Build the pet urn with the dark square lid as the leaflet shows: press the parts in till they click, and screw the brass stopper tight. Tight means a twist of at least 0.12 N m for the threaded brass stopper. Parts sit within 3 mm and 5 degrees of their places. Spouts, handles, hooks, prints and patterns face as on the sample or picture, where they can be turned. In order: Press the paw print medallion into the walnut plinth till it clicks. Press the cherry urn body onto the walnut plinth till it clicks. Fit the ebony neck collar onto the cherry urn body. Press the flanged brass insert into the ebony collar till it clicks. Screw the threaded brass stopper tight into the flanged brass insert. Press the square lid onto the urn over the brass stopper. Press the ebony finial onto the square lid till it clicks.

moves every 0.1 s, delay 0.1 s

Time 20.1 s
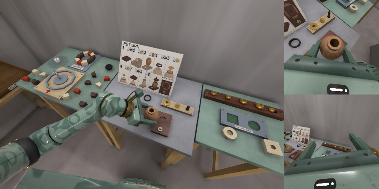C552 R622556261500506600597477501110e578610198 L514622317576563515518501402067e410602273 E508552

hold
L508500502
L517501503
L524502504
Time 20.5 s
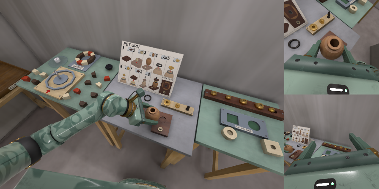C552 R622556261500506600597477501110e578610198 L516623318576563515518501402067e412602274 E508552

L527503504
L525504504
L520505503
L512506502
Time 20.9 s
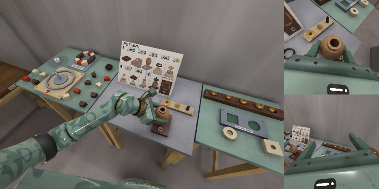C552 R622556261500506600597477501110e577610198 L527624320576563515518501402067e421604277 E508552

L505507500
L501506500
L500505500
L500504500
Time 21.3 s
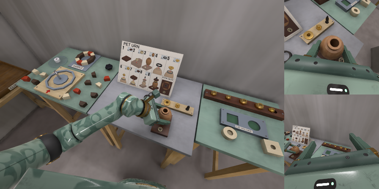C552 R622556261500506600597477501110e578610198 L529627320576563515518501402067e425605277 E508552

L500504499
L499506499
L499507500
L499510500
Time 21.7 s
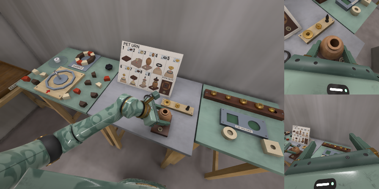C552 R622556261500506600597477501110e578610198 L530629320577562515518501402067e425605277 E508552

L499512500
hold
L499511500
hold
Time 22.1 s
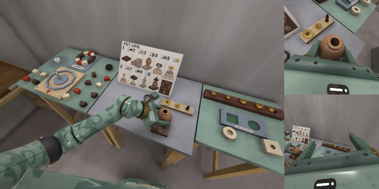C552 R622556261500506600597477501110e578610199 L530630321578561515518501402067e425605276 E508552

hold
L499505500
L499501500
L499500500
L499500500500500501530
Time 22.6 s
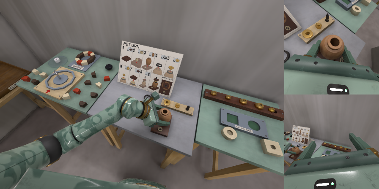C552 R622556261500506600597477501110e577610198 L529630320577562515518501402067e425605276 E508552

hold
hold
hold
L499499499
L494497498
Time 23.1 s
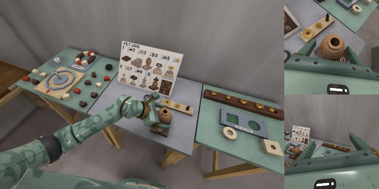C552 R622556261500506600597477501110e578610198 L529630320576563515518502402097e425605276 E508552

L487494497
L477490496
L469486497
L472481509499502501500e478489506
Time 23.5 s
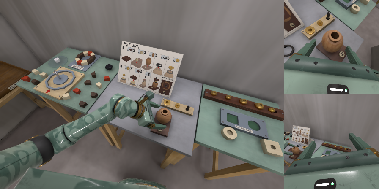C552 R622556261500506600597477501110e578610198 L522627319576563515518502402097e419604275 E508552

L479478523498503501464
L485481536498503501500
L486489543499502501500
L486502544500501500500
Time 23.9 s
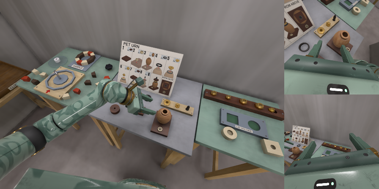C552 R622556261500506600597477501110e578610198 L513619330576565511514500401061e413598281 E508552

L486513544500499498500
L486521541501498498500
L487525537502498498500
L494527527502498498500
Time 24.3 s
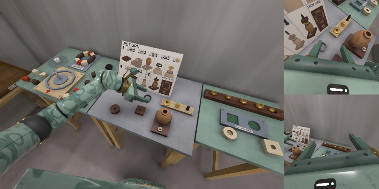C552 R622556261500506600597477501110e578610198 L507625348577563512515500401061e415594288 E508552

L502525518501498499500
L507521509
L508515503
L505508500
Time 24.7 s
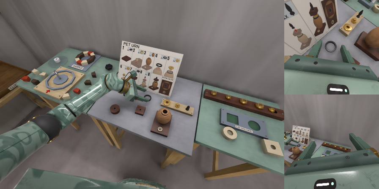C552 R622556261500506600597477501110e578610198 L508635355577562513517500401061e422595289 E508552

hold
hold
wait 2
L501502500
L503505500
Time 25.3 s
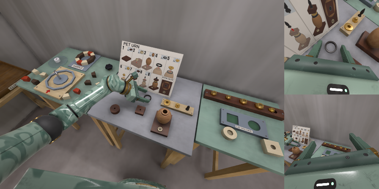C552 R622556261500506600597477501110e578610198 L509637355577562514517501401061e423596289 E508552

L504505500500499500500
L503504500
L502503500
L501502500
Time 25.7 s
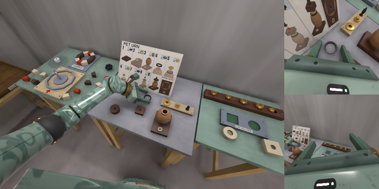C552 R622556261500506600597477501110e578610198 L510639355577562514518501402061e425597289 E508552

hold
L500500500
L500500500500500500460
L500500500500500500460
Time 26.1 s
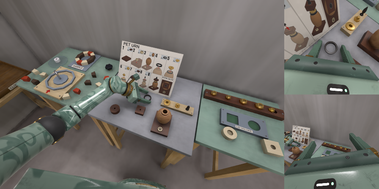C552 R622556261500506600597477501110e578610198 L511639356577562515518501402058e426597289 E508552

L500499500500500500460
L500499500500500500490
L500499500500500500490
L500494499500500500490
L501487496
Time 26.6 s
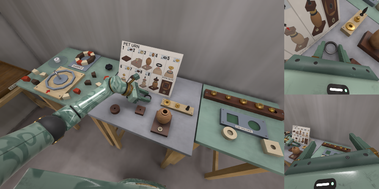C552 R622556261500506600597477501110e578610198 L511639356577562514518501402042e426597289 E508552

L502481489500503500500e492500498
L504478480500507500500
L507474469500510500500
L508470462500511500500
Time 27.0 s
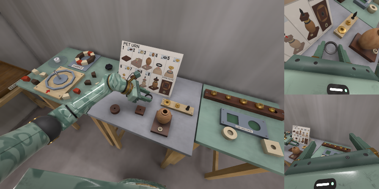C552 R622556261500506600597477501110e578610198 L512630349578562510512501401042e422596289 E508552

L509469459500512500500
L509469459500513499500
L508470460499513499500
L508471462499512500500
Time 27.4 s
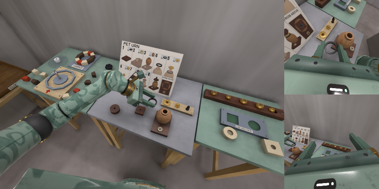C552 R622556261500506600597477501110e578610198 L516618332578562497495502400042e416594289 E508552

L506478471499509500500
L504486481500506500500
L502494491
hold
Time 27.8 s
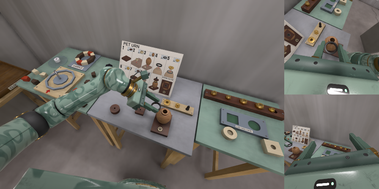C552 R622556261500506600597477501110e578610198 L518610321577563488484501401042e415591291 E508552

L500499499
hold
hold
L504500499e506503499
L510501498
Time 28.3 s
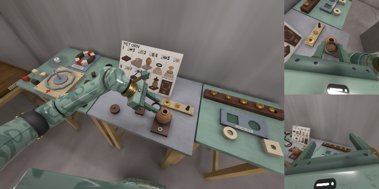C552 R622556261500506600597477501110e578610198 L518610321577562488484501401042e415591291 E508552

L516503497
L519504497
L517505497500500500500
L513506497
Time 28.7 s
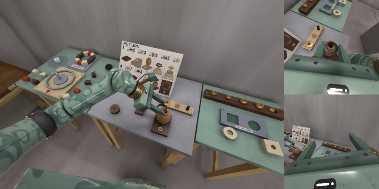C552 R622556261500506600597477501110e578610198 L525611320577562488483501401042e420593291 E508552

L508507498
L504507498
L501507499
L500506500
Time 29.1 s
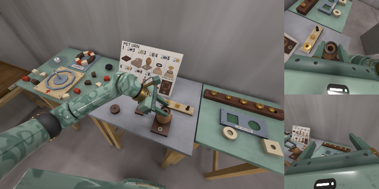C552 R622556261500506600597477501110e578610198 L528614319577562488483501401042e423594291 E508552

L500505500
L500505500
L500505500
L500505500
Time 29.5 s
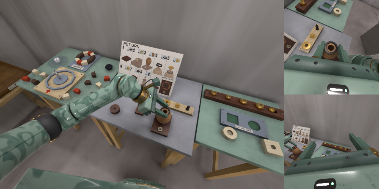C552 R622556261500506600597477501110e578610198 L528617319577562488483501401042e424595290 E508552

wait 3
L500501500
L500500500
hold
L500500500500500501518
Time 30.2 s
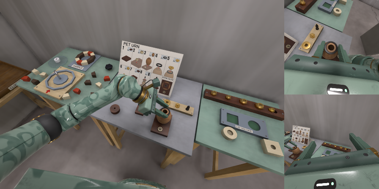C552 R622556261500506600597477501110e578610198 L528617319577562488483501401042e424595290 E508552

hold
hold
hold
L499498499
L495494500
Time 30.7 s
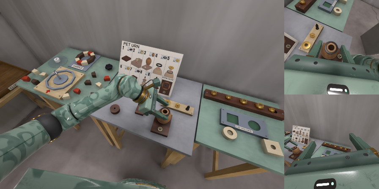C552 R622556261500506600597477501110e578610198 L528617319577563488483501401060e424595290 E508552

L491489504
L492480513
L497473523
L504479535500501499500
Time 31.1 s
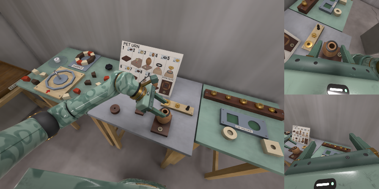C552 R622556261500506600597477501110e578610198 L525613322577563488484501401060e422593292 E508552

L510492542499501499495
L511511539e527493512
L509527531
L506538521
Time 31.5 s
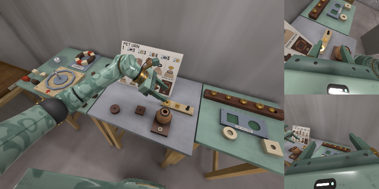C552 R622556261500506600597477501110e578610198 L528609337577562486482500402060e430587300 E508552

L505542515501499499500
L507539508
L509532503
L510523500
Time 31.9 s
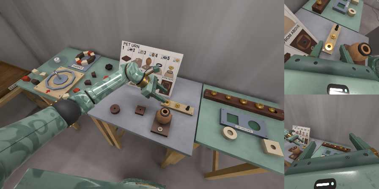C552 R622556261500506600597477501110e578610198 L531625345578561486482500402055e439589300 E508552

L509516498
L505509498
L501503499
hold
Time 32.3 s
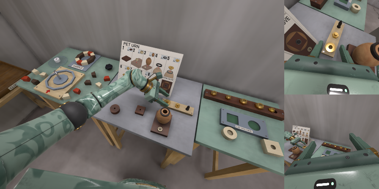C552 R622556261500506600597477501110e578610198 L535633345578562486483500402055e444590298 E508552

hold
hold
L501502500
L502505500500500501500
L503505500
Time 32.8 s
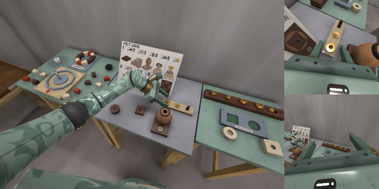C552 R622556261500506600597477501110e578610198 L535633345578562487483500401055e444590298 E508552

L503504500
L502503500
L501502500
hold
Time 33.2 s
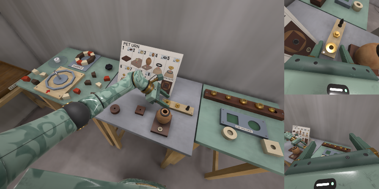C552 R622556261500506600597477501110e578610198 L536635345577562487483500402055e446590298 E508552

hold
L500500499501500500460
L500500499501500500460
L500500500500500500460
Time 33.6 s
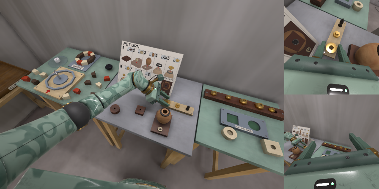C552 R622556261500506600597477501110e578610198 L536636345577562487483501402035e446590298 E508552

hold
L500498500
L500492500
L500485499
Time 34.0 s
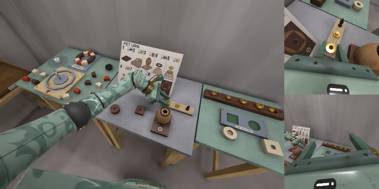C552 R622556261500506600597477501110e578610198 L536635345577562487483501402035e446590298 E508552

L498477498500502500500
L497471496500504500500
L495462493500508500500
L492455489500511500500e489486511
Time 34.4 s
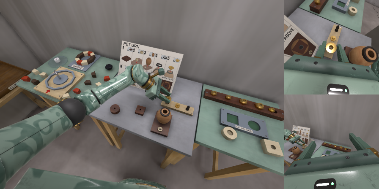C552 R622556261500506600597477501110e578610198 L535625344576563484479501402035e443588300 E508552

L486456483500513500500
L481463476499514499500
L474478468499514499500
L470492464499513500500
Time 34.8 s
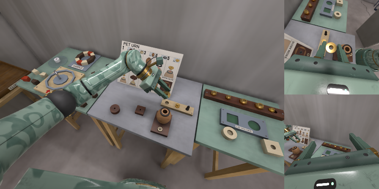C552 R622556261500506600597477501110e578610198 L529608335572563471462501408035e436582304 E508552

L474499469499510500500
L483500479499507500500
L492500489
L497500496
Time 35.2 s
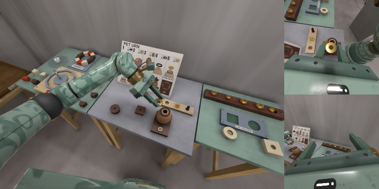C552 R622556261500506600597477501110e578610198 L520608324568563462450500413035e425583302 E508552

hold
hold
L504500498
L508501495
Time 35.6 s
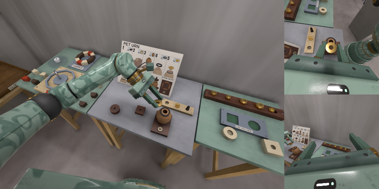C552 R622556261500506600597477501110e578610198 L519608324567563461450500413035e424583302 E508552

L512503492
L515504490501500499500
L515505491
L512506493
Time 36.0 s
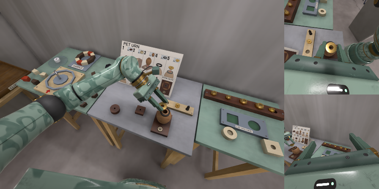C552 R622556261500506600597477501110e578610198 L525609320568563462450501413035e427584302 E508552

L507507495
L503507497
L500506499
L500505500
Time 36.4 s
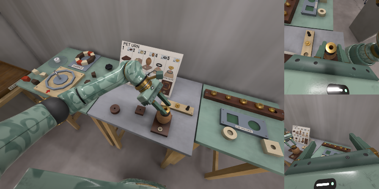C552 R622556261500506600597477501110e578610198 L528612319568563462450501413035e430586301 E508552

L500504500
L500504500
L499504500
L500504500
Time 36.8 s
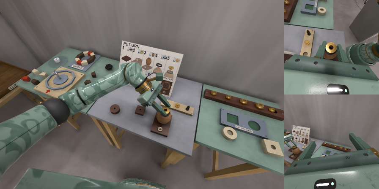C552 R622556261500506600597477501110e578610198 L528615319568563462450501413035e430587300 E508552

L500505500
L500506500
L499509500
L500510500
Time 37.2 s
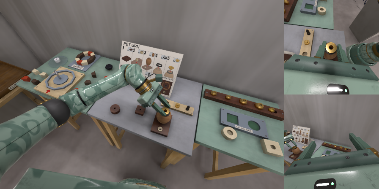C552 R622556261500506600597477501110e578610198 L528616319568562461450501413035e430587300 E508552

hold
L499510500
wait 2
L500505500
L500501500
